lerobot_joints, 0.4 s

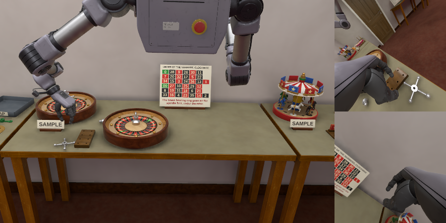R joints 22 8 122 0 -98 0, 533 -330 439, 15 -14 -98, 99 -3 16, 10, tips 15 29 124, 22 64 126, 5 44 74, -11 40 66, -27 38 59. L joints -18 54 85 90 -84 -120, 228 504 123, 2 0 -100, 28 96 1, 21, tips 15 -22 124, 23 -72 126, 5 -44 74, -11 -40 66, -27 -38 60. Torso joints 658. Base. Camera -1008 71 764, 90 -3 -43, -2 -100 3
{"right_j1.pos": 22.0, "right_j2.pos": 8.3, "right_j3.pos": 122.0, "right_j4.pos": 0.2, "right_j5.pos": -98.1, "right_j6.pos": 0.1, "right_grip.pos": 10, "right_thumb_x.pos": 15.2, "right_thumb_y.pos": 29.0, "right_thumb_z.pos": 124.4, "right_index_x.pos": 21.9, "right_index_y.pos": 64.0, "right_index_z.pos": 126.1, "right_middle_x.pos": 5.0, "right_middle_y.pos": 43.7, "right_middle_z.pos": 73.9, "right_ring_x.pos": -11.3, "right_ring_y.pos": 40.1, "right_ring_z.pos": 65.7, "right_little_x.pos": -27.1, "right_little_y.pos": 37.8, "right_little_z.pos": 59.4, "left_j1.pos": -18.4, "left_j2.pos": 54.4, "left_j3.pos": 84.8, "left_j4.pos": 90.2, "left_j5.pos": -83.7, "left_j6.pos": -119.9, "left_grip.pos": 22, "left_thumb_x.pos": 15.2, "left_thumb_y.pos": -21.6, "left_thumb_z.pos": 124.2, "left_index_x.pos": 22.7, "left_index_y.pos": -71.7, "left_index_z.pos": 125.9, "left_middle_x.pos": 5.0, "left_middle_y.pos": -43.6, "left_middle_z.pos": 74.2, "left_ring_x.pos": -11.3, "left_ring_y.pos": -40.3, "left_ring_z.pos": 66.0, "left_little_x.pos": -27.1, "left_little_y.pos": -38.0, "left_little_z.pos": 60.0, "t1.pos": 658.3, "forward.pos": 0.0, "left.pos": 0.0, "turn_left.pos": 0.0}

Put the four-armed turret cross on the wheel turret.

{"right_j1.pos": 22.0, "right_j2.pos": 8.3, "right_j3.pos": 122.1, "right_j4.pos": 0.3, "right_j5.pos": -98.1, "right_j6.pos": 0.2, "right_grip.pos": 10, "right_thumb_x.pos": 15.2, "right_thumb_y.pos": 29.0, "right_thumb_z.pos": 124.4, "right_index_x.pos": 21.9, "right_index_y.pos": 64.0, "right_index_z.pos": 126.1, "right_middle_x.pos": 5.0, "right_middle_y.pos": 43.7, "right_middle_z.pos": 73.9, "right_ring_x.pos": -11.3, "right_ring_y.pos": 40.1, "right_ring_z.pos": 65.7, "right_little_x.pos": -27.1, "right_little_y.pos": 37.8, "right_little_z.pos": 59.4, "left_j1.pos": -16.6, "left_j2.pos": 52.5, "left_j3.pos": 79.9, "left_j4.pos": 88.7, "left_j5.pos": -85.8, "left_j6.pos": -123.9, "left_grip.pos": 22, "left_thumb_x.pos": 15.3, "left_thumb_y.pos": -21.4, "left_thumb_z.pos": 124.2, "left_index_x.pos": 22.6, "left_index_y.pos": -71.3, "left_index_z.pos": 125.7, "left_middle_x.pos": 5.0, "left_middle_y.pos": -43.3, "left_middle_z.pos": 74.4, "left_ring_x.pos": -11.3, "left_ring_y.pos": -40.1, "left_ring_z.pos": 65.8, "left_little_x.pos": -27.1, "left_little_y.pos": -38.0, "left_little_z.pos": 60.1, "t1.pos": 658.3, "forward.pos": 0.0, "left.pos": 0.0, "turn_left.pos": 0.0}
